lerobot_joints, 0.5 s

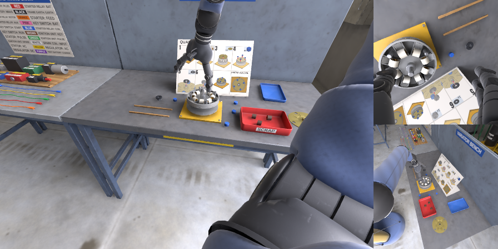R joints 0 128 2 121 -57 17 122, 626 -578 171, 32 -8 -94, 93 19 30, 152, tips 0 -91 177, 15 90 178, -15 90 178. Torso joints 537. Base. Head -43 39. Camera 116 -66 484, 57 -53 -63, -68 -73 0
{"j1.pos": -0.1, "j2.pos": 127.8, "j3.pos": 1.6, "j4.pos": 120.7, "j5.pos": -56.8, "j6.pos": 16.6, "j7.pos": 122.0, "grip.pos": 100, "thumb_x.pos": 0.0, "thumb_y.pos": -91.4, "thumb_z.pos": 176.9, "index_x.pos": 15.2, "index_y.pos": 89.9, "index_z.pos": 178.5, "middle_x.pos": -15.2, "middle_y.pos": 90.4, "middle_z.pos": 178.4, "t1.pos": 536.6, "forward.pos": 0.0, "left.pos": 0.0, "turn_left.pos": 0.0, "pan.pos": -42.9, "tilt.pos": 38.8}

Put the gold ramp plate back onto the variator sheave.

{"j1.pos": 5.0, "j2.pos": 127.3, "j3.pos": -2.9, "j4.pos": 121.1, "j5.pos": -58.4, "j6.pos": 18.5, "j7.pos": 112.6, "grip.pos": 80, "thumb_x.pos": 0.0, "thumb_y.pos": -73.3, "thumb_z.pos": 176.6, "index_x.pos": 15.2, "index_y.pos": 68.3, "index_z.pos": 178.2, "middle_x.pos": -15.2, "middle_y.pos": 68.3, "middle_z.pos": 178.1, "t1.pos": 536.6, "forward.pos": 0.0, "left.pos": 0.0, "turn_left.pos": 0.0, "pan.pos": -42.8, "tilt.pos": 38.8}
